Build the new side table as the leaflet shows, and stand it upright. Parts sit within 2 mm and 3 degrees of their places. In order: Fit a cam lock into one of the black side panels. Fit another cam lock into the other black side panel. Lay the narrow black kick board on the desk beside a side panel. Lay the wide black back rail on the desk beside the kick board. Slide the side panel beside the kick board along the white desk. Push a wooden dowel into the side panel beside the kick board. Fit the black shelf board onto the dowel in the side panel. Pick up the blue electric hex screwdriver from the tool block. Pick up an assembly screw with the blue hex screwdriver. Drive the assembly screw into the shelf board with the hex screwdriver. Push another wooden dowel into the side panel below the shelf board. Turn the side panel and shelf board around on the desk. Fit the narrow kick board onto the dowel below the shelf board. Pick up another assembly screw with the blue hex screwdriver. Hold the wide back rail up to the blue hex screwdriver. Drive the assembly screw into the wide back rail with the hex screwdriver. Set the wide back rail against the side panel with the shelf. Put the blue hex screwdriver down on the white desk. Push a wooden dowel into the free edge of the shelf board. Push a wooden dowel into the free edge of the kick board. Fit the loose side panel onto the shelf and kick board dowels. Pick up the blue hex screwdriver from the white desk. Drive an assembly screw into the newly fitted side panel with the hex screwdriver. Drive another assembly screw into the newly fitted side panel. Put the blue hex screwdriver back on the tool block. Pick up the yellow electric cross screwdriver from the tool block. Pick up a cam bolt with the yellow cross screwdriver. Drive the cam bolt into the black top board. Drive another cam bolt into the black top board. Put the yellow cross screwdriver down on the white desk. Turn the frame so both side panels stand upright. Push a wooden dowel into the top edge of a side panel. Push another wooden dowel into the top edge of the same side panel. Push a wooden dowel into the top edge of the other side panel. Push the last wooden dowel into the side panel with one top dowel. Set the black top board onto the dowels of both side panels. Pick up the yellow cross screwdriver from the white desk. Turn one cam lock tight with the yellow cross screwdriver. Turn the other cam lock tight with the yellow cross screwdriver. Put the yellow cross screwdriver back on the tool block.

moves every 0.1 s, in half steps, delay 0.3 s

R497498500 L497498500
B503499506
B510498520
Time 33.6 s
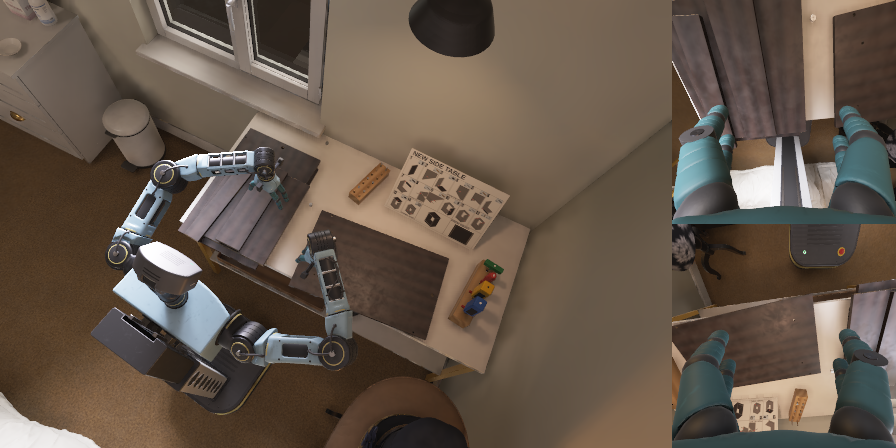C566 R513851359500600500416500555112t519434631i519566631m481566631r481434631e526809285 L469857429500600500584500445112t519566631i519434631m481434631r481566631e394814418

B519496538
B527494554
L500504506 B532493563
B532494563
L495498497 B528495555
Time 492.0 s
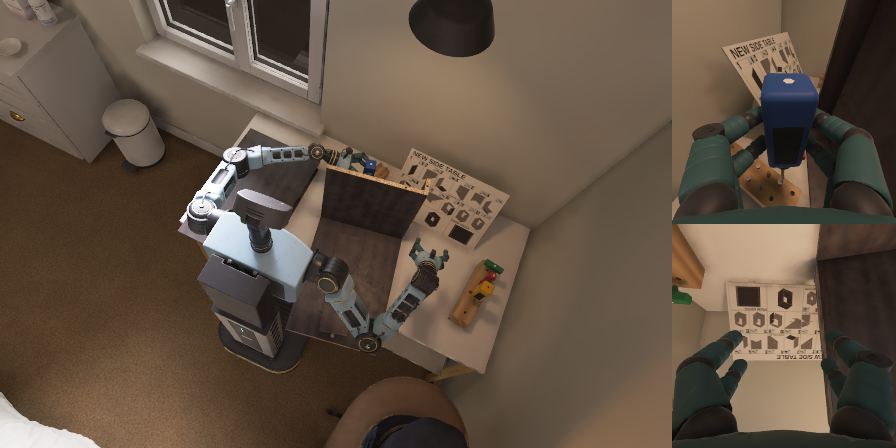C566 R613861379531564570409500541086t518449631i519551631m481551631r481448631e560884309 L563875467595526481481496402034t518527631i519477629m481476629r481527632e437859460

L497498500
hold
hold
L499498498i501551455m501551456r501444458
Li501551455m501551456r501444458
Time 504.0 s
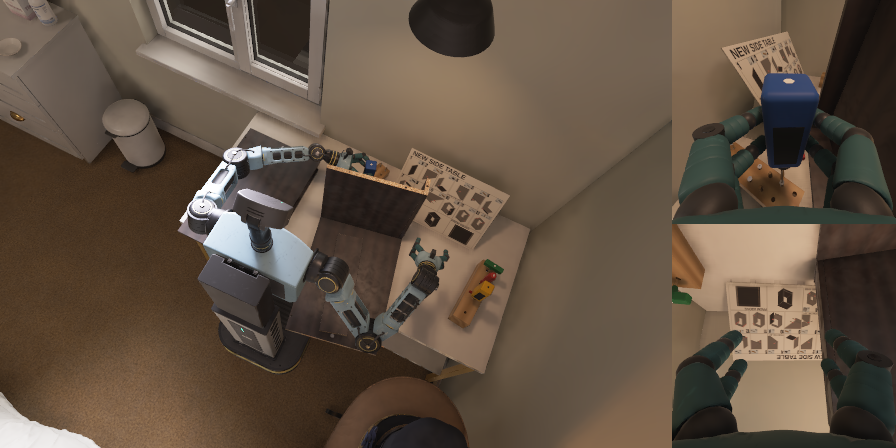C566 R613861380531564570409500541086t518449631i519551631m481551631r481448631e560884309 L564875467595526482482498402034t518527631i519477629m481476629r481527632e437859460

L499500496
hold
L497498497
L496496495
hold
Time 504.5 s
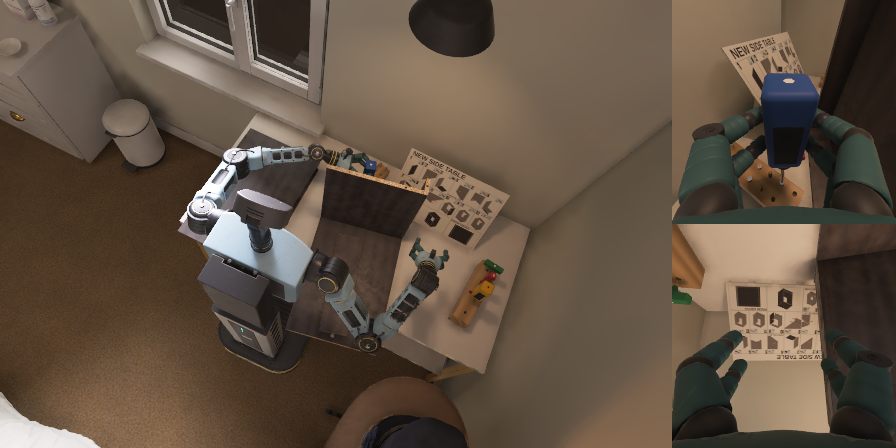C566 R614861380531564570409500541086t518449631i519551631m481551631r481448631e560884309 L564876467595525482482498402034t518527631i519477629m481476629r481527632e437860460

L495494494
L492494494
L493496495
L495500497
L496504498
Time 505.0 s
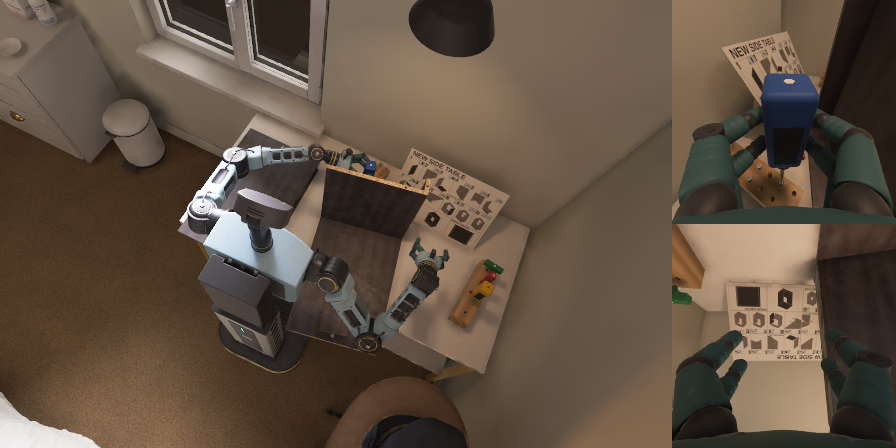C566 R614861380531564570409500541086t518449631i519551631m481551631r481448631e560884309 L563876467595526482482498402034t518527631i519477629m481476629r481527632e436859460

L496506498
L497506500
hold
L500504500
L498502501
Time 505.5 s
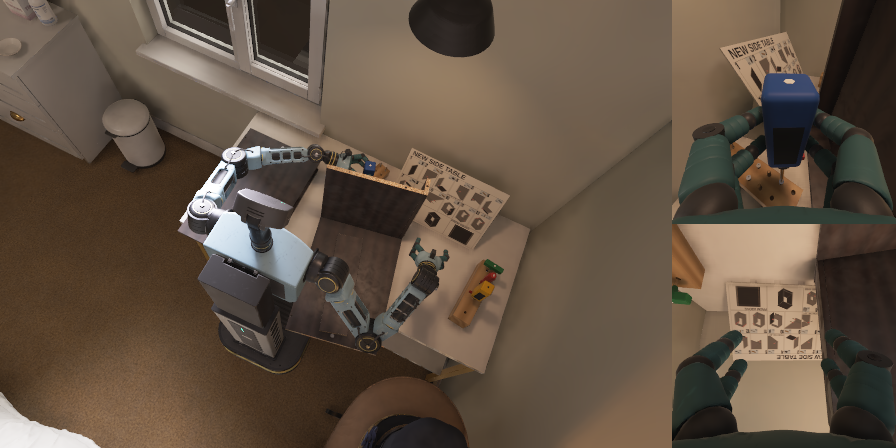C566 R614861380531564570409500541086t518449631i519551631m481551631r481448631e560884309 L563876466595525482481498402034t518527631i519477629m481476629r481527632e435860460

L497500500
L496502498
L496502498
hold
hold
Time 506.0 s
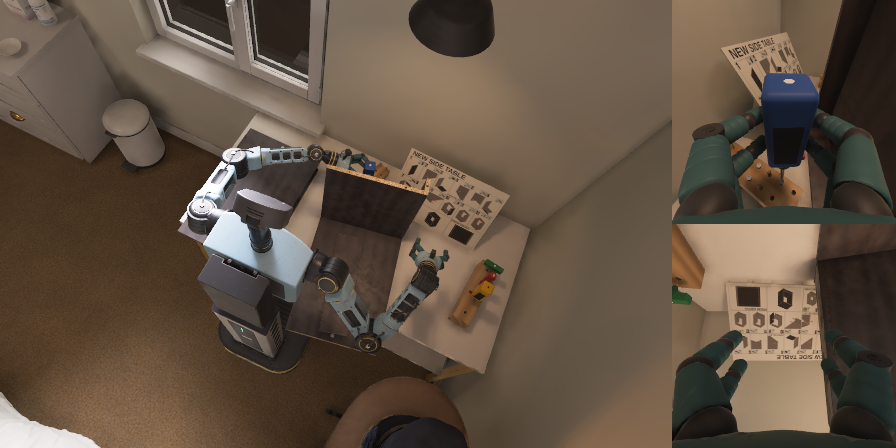C566 R614861380531564570409500541086t518449631i519551631m481551631r481448631e560884309 L563876467595525482482498402034t518527631i519477629m481476629r481527632e436860460

hold
L496500501
L494500502
L494498502
L494496502
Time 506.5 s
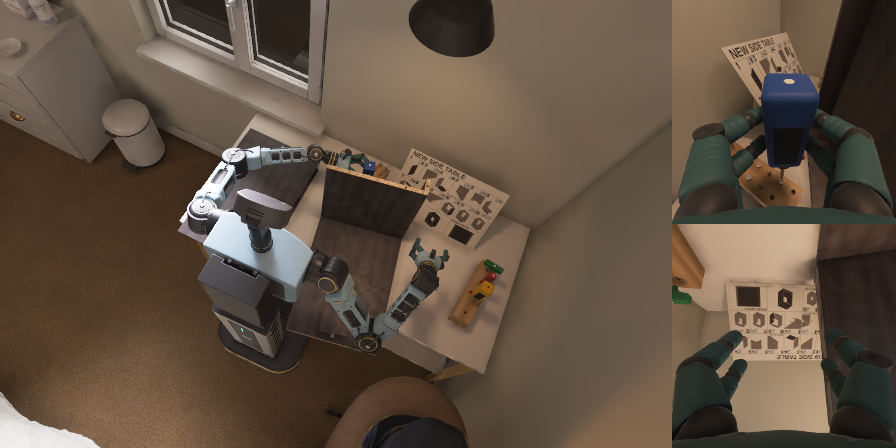C566 R614861380531564570409500541086t518449631i519551631m481551631r481448631e560884309 L563876467595525482482498402034t518527631i519477629m481476629r481527632e435860460

hold
L497496503
L497494503
L496496501
L496498501
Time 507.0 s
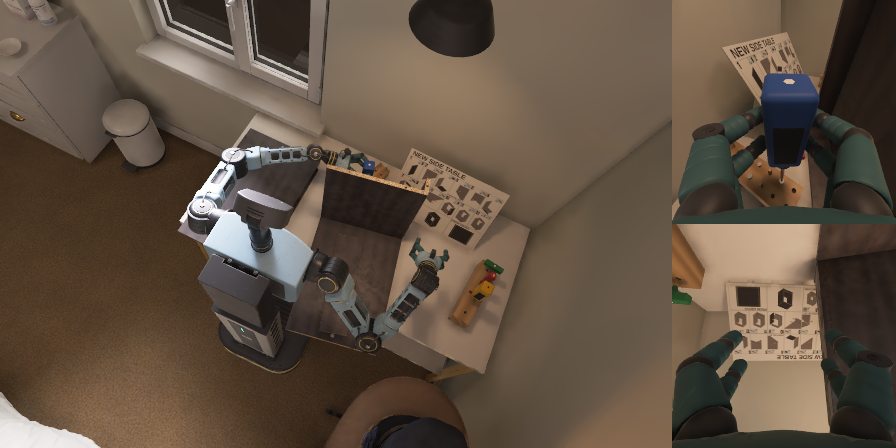C566 R614861380531564570409500541086t518449631i519551631m481551631r481448631e560884309 L562876467595525482482498402034t518527631i519477629m481476629r481527632e435860460

L496502498
L496504498
L496506498
L497508500
L497506500
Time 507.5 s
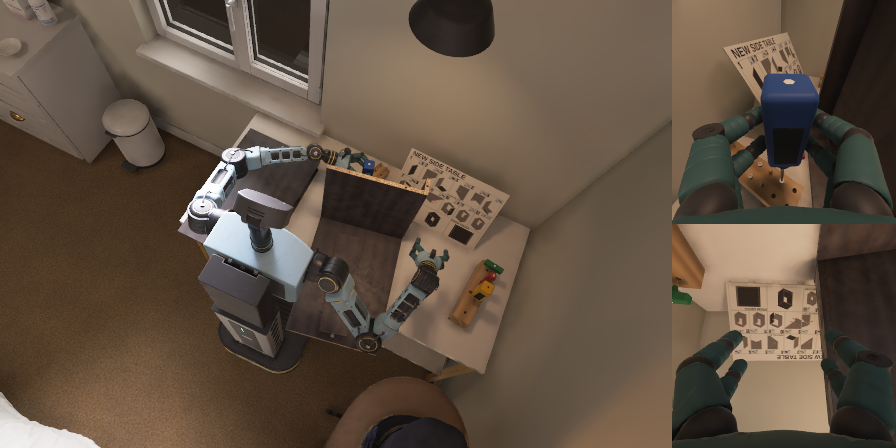C566 R614861380531564570409500541086t518449631i519551631m481551631r481448631e560884309 L562876468595525481481498402034t518527631i519477629m481476629r481527632e435860460

L498504501
L500502503
L501502504
L500500503
L500498503
